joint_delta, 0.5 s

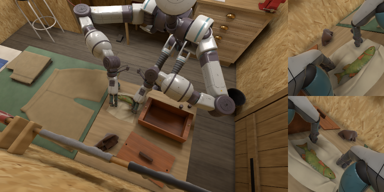R joints 131 49 -102 122 -121 55 -126, 697 -69 819, 1 1 -100, 87 50 1, 119, tips 21 -14 152, 30 128 154, 6 130 154. L joints 106 47 -74 132 42 -97 82, 643 96 819, 1 0 -100, -100 -9 -1, 119, tips 22 14 152, 29 -130 153, 6 -131 155. Torso joints 279. Camera 974 356 1690, -40 -27 -88, -59 81 2

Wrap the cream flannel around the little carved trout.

R499506500511496504505499t500500500i500502500m500500500 L497497500506503492507500t500501500i500500500m500503501
